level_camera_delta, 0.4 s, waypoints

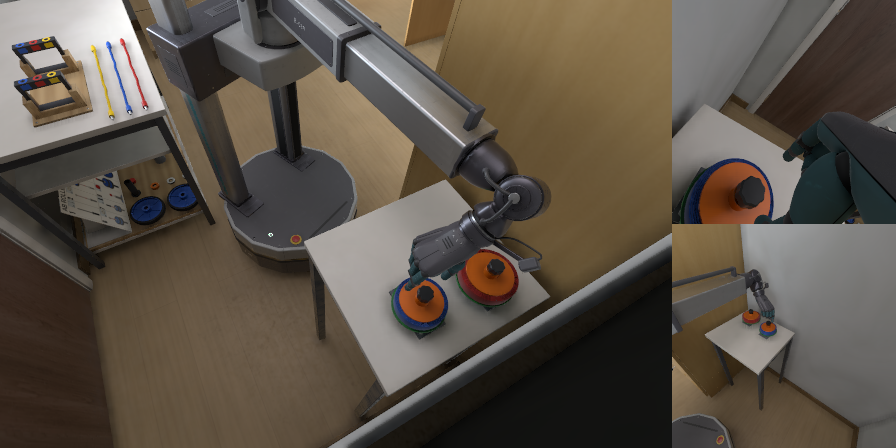R 187 615 268, -1 100 0, -95 -1 -30, 37, tips 15 9 122, 15 86 122, 6 36 86, -9 31 78, -18 32 70. Base. Camera 1528, 2 84 54, 100 -2 0

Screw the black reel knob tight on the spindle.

R477468547500500500506t500497500i500503499m500500500r500500500l500500501 B500500500
